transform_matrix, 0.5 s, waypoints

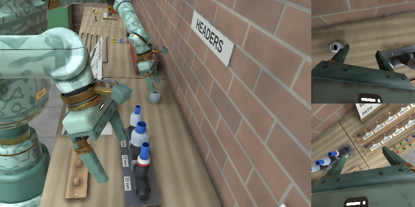R 518 -326 305, 43 -1 -90, 0 -100 1, 110. L 503 289 142, 43 -2 -90, -5 -100 1, 79. Base. Camera 630 -683 672, -10 84 -54, 97 19 12
right matrix: 0.904 -0.004 0.427 0.518 0.000 -1.000 -0.010 -0.326 0.427 0.009 -0.904 0.305; gripper: 0.110
left matrix: 0.904 -0.046 0.426 0.503 -0.039 -0.999 -0.024 0.289 0.427 0.005 -0.904 0.142; gripper: 0.079
base: 0.000 0.000 0.000

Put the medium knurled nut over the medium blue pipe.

right matrix: 0.904 -0.004 0.427 0.518 0.000 -1.000 -0.010 -0.327 0.427 0.009 -0.904 0.305
left matrix: 0.890 0.004 0.456 0.497 0.006 -1.000 -0.003 0.411 0.456 0.005 -0.890 0.046
